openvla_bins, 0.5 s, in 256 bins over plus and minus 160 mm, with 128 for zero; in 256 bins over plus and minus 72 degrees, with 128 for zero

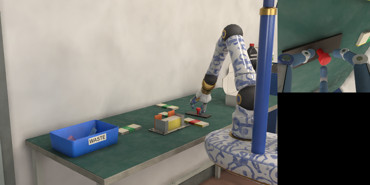R 364 98 2028, -14 71 69, -21 -70 68, 45, tips 0 -30 147, 26 16 146, -26 15 147. Base. Camera 1387, -1 -98 -21

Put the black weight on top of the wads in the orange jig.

127 132 132 128 128 128 15 128 136 126 120 123 126 137 123 125 128 128 128
